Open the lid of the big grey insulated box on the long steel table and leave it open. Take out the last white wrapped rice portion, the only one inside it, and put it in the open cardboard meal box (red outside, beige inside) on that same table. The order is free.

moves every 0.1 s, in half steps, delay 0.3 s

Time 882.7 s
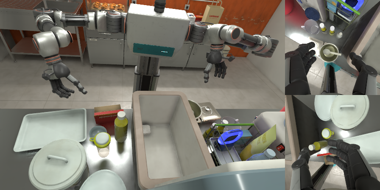C543 R426634379531589467405530493056t500424645i523498639m500497639r477488636e372591476 L609623423519594470415500447093t500556645i523446646m500445646r477446647e678587453

hold
L503500503
L505498502
L503498503
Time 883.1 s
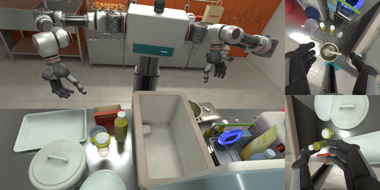C543 R425635379531589467405530493056t500424645i523498639m500497639r477488636e372591476 L609624423518594471415500447093t500556645i523446646m500445646r477446647e678587453

hold
hold
hold
B500500497
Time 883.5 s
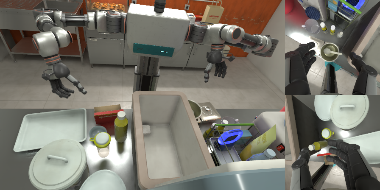C543 R426634379531589467405530493056t500424645i523498639m500497639r477488636e372591476 L610623424518594471415500447093t500556645i523446646m500445646r477446647e679587454

B500499488
B500498476
B500498463
B501497451
B501497442
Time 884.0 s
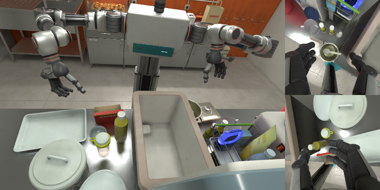C543 R423634382530589467405530495056t500424645i523498639m500497639r477488636e372591478 L608624422517594470414500449093t500556645i523446646m500445646r477446647e678587452

B501496435
L500500500 B501496429
B501496425
B502496424
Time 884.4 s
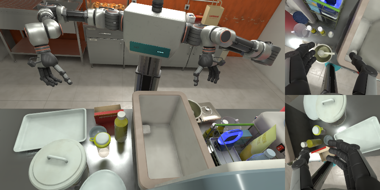C543 R402635399524589462405530510056t500424645i523498639m500497639r477488636e367591501 L591623411513594468407500463093t500556645i523446646m500445646r477446647e667587432

B502496426
B502496430
B502497435
B502497443
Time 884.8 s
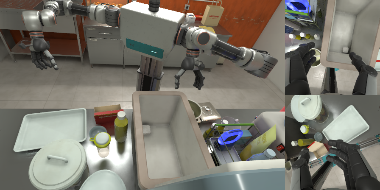C543 R377634431515589458410530531056t500424645i523498639m500497639r477488636e367591537 L564623399505594466401500485093t500556645i523446646m500445646r477446647e643587403

B502498453
B502498464
B501499477
B500499490
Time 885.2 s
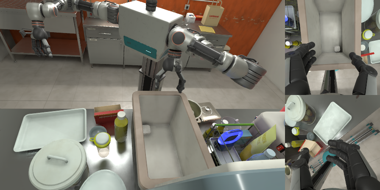C543 R363635460507589456417530547056t500424645i523498639m500497639r477488636e373591568 L540623394499594466400500504093t500556645i523446646m500445646r477446647e617587382

hold
hold
hold
hold
